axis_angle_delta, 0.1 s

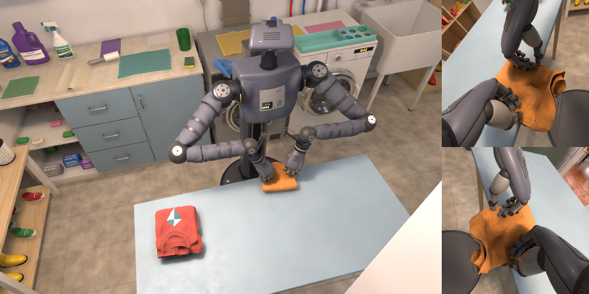R 314 -98 39, -30 -3 -95, 74 63 -25, 8, tips 15 36 124, 21 58 125, 4 58 125, -12 59 122, -28 61 110. L 320 25 39, -29 5 -96, -70 68 24, 7, tips 15 -36 124, 21 -58 126, 4 -58 126, -12 -59 122, -28 -60 110. Base. Camera 1121 -456 1237, -65 13 -75, 26 96 -6

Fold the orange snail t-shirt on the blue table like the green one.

right position: -0.9 0.0 -0.1; rotation: -0.40 0.78 0.48 2.1; gripper: 0.8; thumb: 0.0 -0.1 0.0; index: 0.0 0.0 0.0; middle: 0.0 0.0 0.0
left position: -1.0 0.1 -0.1; rotation: 0.43 0.78 -0.45 2.2; gripper: 0.7; thumb: 0.0 0.0 0.1; index: 0.0 0.0 0.0; ring: 0.0 0.0 0.0; little: 0.0 0.0 0.0
base: 0.0 0.0 0.0
